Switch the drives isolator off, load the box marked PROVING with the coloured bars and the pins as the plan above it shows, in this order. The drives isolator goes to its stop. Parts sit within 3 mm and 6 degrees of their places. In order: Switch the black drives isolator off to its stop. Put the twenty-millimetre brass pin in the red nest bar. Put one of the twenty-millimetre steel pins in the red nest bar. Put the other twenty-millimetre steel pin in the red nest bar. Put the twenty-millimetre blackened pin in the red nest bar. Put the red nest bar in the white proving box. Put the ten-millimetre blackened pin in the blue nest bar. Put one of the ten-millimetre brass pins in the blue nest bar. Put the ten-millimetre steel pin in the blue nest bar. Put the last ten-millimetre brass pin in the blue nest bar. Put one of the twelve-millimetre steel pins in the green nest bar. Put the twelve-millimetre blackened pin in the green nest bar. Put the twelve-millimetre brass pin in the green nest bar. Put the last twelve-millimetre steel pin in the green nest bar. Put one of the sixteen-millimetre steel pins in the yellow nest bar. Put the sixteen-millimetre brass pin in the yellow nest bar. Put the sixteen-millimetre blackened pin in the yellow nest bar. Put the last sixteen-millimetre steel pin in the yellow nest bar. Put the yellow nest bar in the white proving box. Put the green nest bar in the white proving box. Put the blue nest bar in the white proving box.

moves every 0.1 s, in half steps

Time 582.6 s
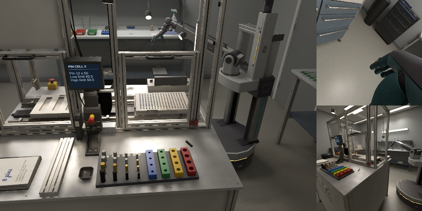C528 R507666851500600500406500465093t515490622i521603619m504605623r487605619l472601598e551622849

R499500498
hold
Ri501500500r500493502l500498501
Ri502500500m501500500r500464501l501481507
Rm502500500r501442485l504457503
Rm502500500r503441464l509440481
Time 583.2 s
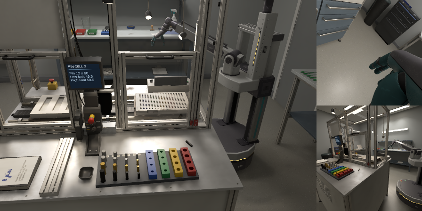C528 R507666851500600500406500465093t515490622i523603619m505605623r487568620l473580605e551622849

Ri501500500r504464462l509453467
Rr503485473
Rl502496488
Rr500499495l501499498
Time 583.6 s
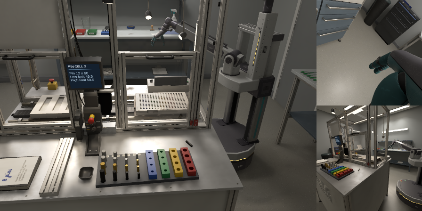C528 R507666851500600500406500465093t515490622i524603619m506605623r491532582l481533574e551622849

Rl501499498 B500498502
Rr500500498 B500494507
Rl501500498 B499487514
B499480521
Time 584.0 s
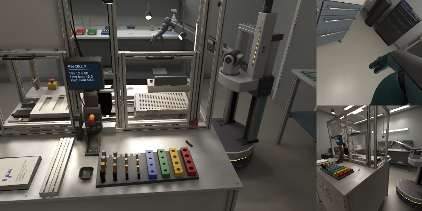C528 R505666850500600500407500463093t515490622i524603619m506605623r491532578l481532572e548622849

Rl501500499 B499474528
B500469535
B500463542
B499457548
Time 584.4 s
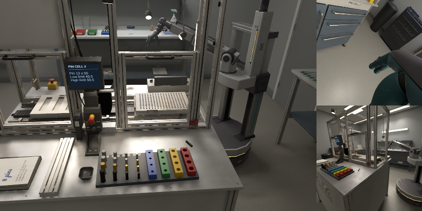C528 R493666844500600500411500454093t515490622i524603619m506605623r491532578l481532571e536622848

B499452553
B500448557
B500444562
B500441566
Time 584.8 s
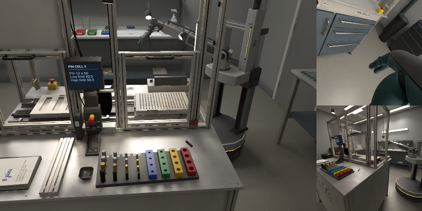C528 R474666833500600500421500439093t515490622i524603619m506605623r491532578l481532571e516622844

B501438569
B501435571
B501434573
B501434574
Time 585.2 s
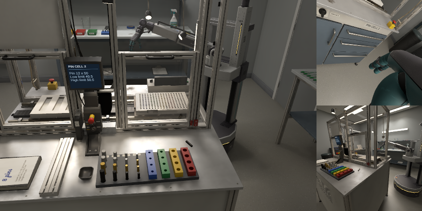C528 R456666817501600500433500426093t515490622i524603619m506605623r491532578l481532571e492622834

B500433574
B500433573
B501435572
B501437570
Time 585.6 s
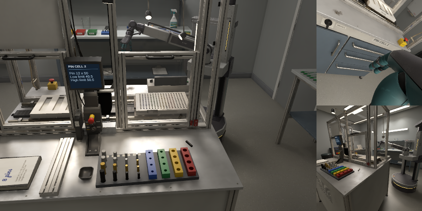C528 R438666791501600500454500411093t515490622i524603619m506605623r491532578l481532571e471622819

B500439568
B500442565
B500446560
B500450555
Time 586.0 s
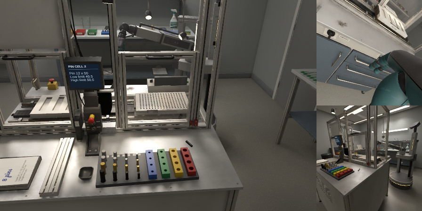C528 R428666768501600500472500404093t515490622i524603619m506605623r491532578l481532571e456622801

B500454550
B500459545
B500465539
B499471533
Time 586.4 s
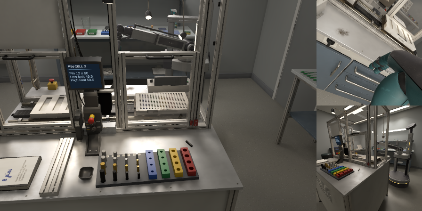C528 R424666750501600500485500401093t515490622i524603619m506605623r491532578l481532571e447622787

B499477526
B499483518
B500490511
hold
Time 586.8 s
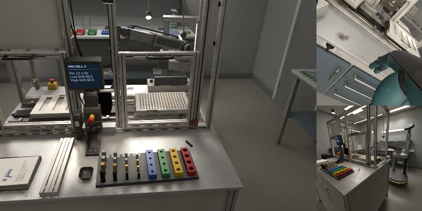C528 R423666743501600500491500400093t515490622i524603619m506605623r491532578l481532571e444622781

hold
hold
hold
hold
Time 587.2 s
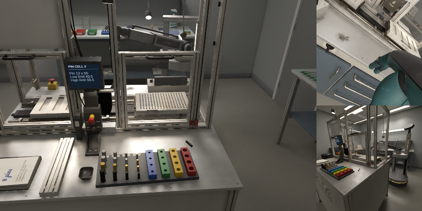C528 R424666742501600500492500400093t515490622i524603619m506605623r491532578l481532571e443622781

hold
R500502497500502500500
R499510496500510500500t500504500i500497501m500496500
R496522495499520498500t500507500i500494502m500493500
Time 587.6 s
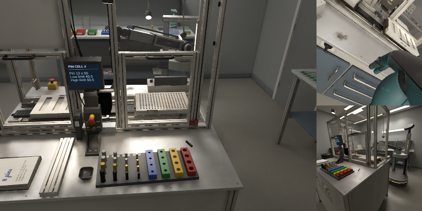C528 R423667742501600500486500401093t515492622i524602620m506603623r491532578l481532571e444623781

R495530494497528497500t500510500i500491503m500490500
R493536495497534497500t500511500i500492502m500489500
R493538495497536497500t500511500i500491502m500489500
R492538493496538498500t500511500i500491501m500489500
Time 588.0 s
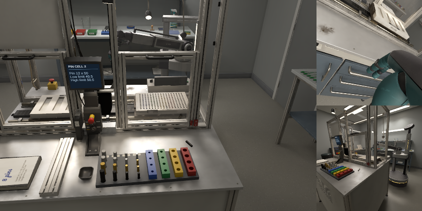C528 R422674742503600498465499406072t515504622i524592622m506591623r491532578l481532571e448630781

R491538495493538498500t500510500i500490501m500489500
R491538495492536499500t500507500i500490500m500489500
R492536493490536500500t500505500i500489500m500489500
R493538495490536500500t500505500i500490500m500490500
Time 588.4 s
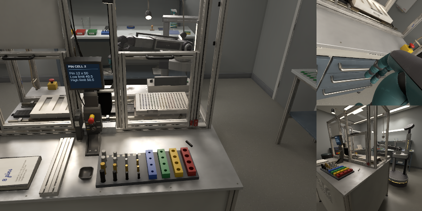C528 R419683740503599489438494422046t515515622i524577623m506575623r491532578l481532571e453639781

R493536495487536500500t500506500i500490500m500495500
R493536495486536501500t500507500i500495500m500495500
R493534495484536500500t500507500i500496500
R493534495483534501500t500504500m500498500
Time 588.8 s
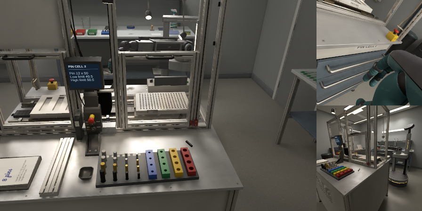C528 R418691740499598478419486443031t515523622i524569623m506569623r491532578l481532571e459648782

R495534494481532502500t500508498i499493499m500494498r500499498l501500499
R498534494480532503500t500501500i500499500m500499500r500499500l501500500
R498530494477530503500t500501500i500500499
R499530493476528502500t500500501i500503501
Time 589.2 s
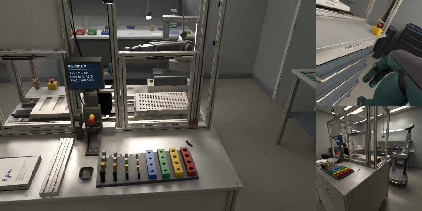C528 R416698738490593463409477466026t515526622i524567623m506567623r492531578l482532571e466658782

R502530490473526501500t500501500i500501500m500501500
R506528488471524503500
R510526487470522504500
R514526486468520502500
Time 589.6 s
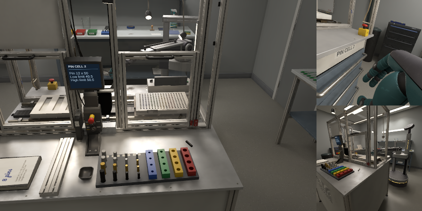C528 R417703735481582446405470489025t515527622i524568623m506568623r492531578l482532571e472669782

R517526483464516500500
R521526481464512500500
R527524479463510499500
R531524478462506497500
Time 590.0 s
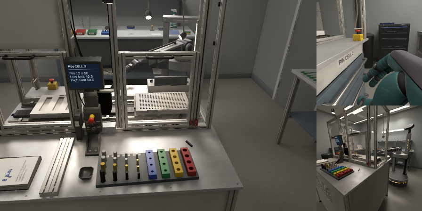C528 R422708731475564428405470506026t515527622i524568623m506568623r492531578l482532571e479681782

R537524476463502496500
R538524474463498496500
R541522475467496493500
R544522475468492492500
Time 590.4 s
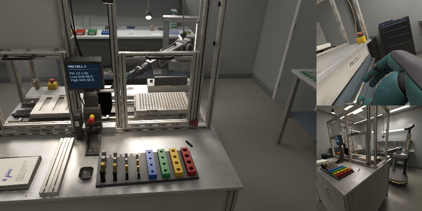C528 R431712725478544413404475512026t515527622i524568623m506568623r492531578l482532571e486692782

R548522474470488491500
R552524472468486489500
R556524473469486487500
R558526474469484484500
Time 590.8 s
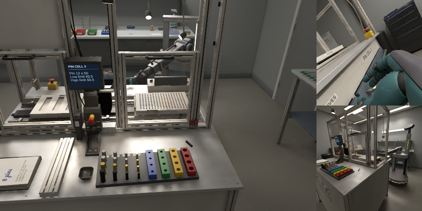C528 R441716720488526404402484508026t515527622i524568623m506568623r492531578l482532571e491702781

R558526477471482483500
R557524478473480483500
R552522482477480485500
R544520485483482488500
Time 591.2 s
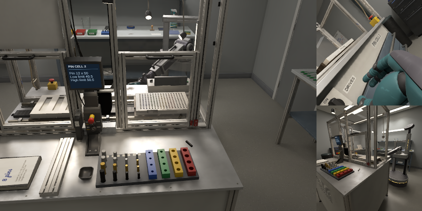C528 R454720715503506400400496497026t515527622i524568623m506568623r492531578l482532571e496711781

R528514490490488490500
R512506496
hold
hold
hold
